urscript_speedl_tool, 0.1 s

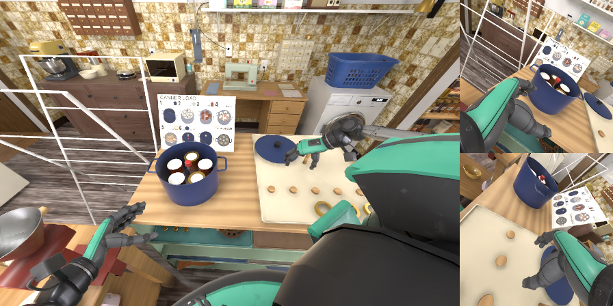R 293 468 433, 2 100 7, -96 0 28, 81, tips 15 -1 125, 23 94 125, 6 94 125, -10 40 66, -21 39 59. L -229 429 184, 69 47 55, 63 0 -78, 90, tips 15 6 124, 21 -100 125, 4 -100 125, -13 -100 122, -28 -100 105. Base. Head -32 42. Camera 598, 0 68 73, 100 -1 0

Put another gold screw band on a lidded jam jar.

speedl(in_tool([0.183, -0.220, 0.019, 0.02, 0.02, 0.04]), a=5) # right
rq_move(41) # right
set_thumb([0.000, 0.000, 0.000]) # right
set_index([0.000, 0.000, 0.000]) # right
set_middle([0.000, 0.000, 0.000]) # right
set_ring([0.000, 0.000, 0.000]) # right
set_little([0.000, 0.000, 0.000]) # right
speedl(in_tool([0.000, 0.000, 0.000, 0.00, 0.00, 0.00]), a=5) # left
rq_move(15) # left
set_thumb([0.000, 0.000, 0.000]) # left
set_index([0.000, 0.000, 0.000]) # left
set_middle([0.000, 0.000, 0.000]) # left
set_ring([0.000, 0.000, 0.000]) # left
set_little([0.000, 0.000, 0.000]) # left
set_base([0.000, 0.000, 0.00])
set_head([0.00, 0.00])
